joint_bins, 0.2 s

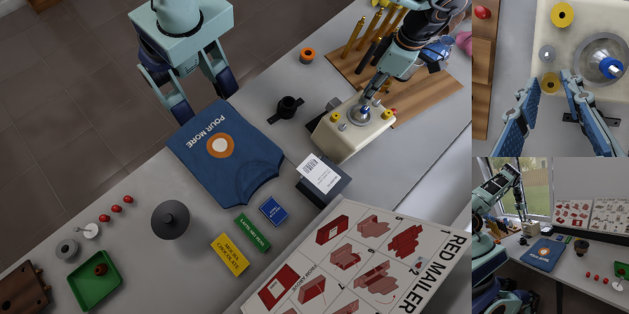R joints 1 59 49 70 -45 70 -146, 592 254 176, 1 -1 -100, 27 -96 1, 32. Torso joints 354. Base. Camera 651 -308 759, -29 22 -93, 68 73 -4

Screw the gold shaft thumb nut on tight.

128 128 128 128 128 128 128 18 128 128 128 128
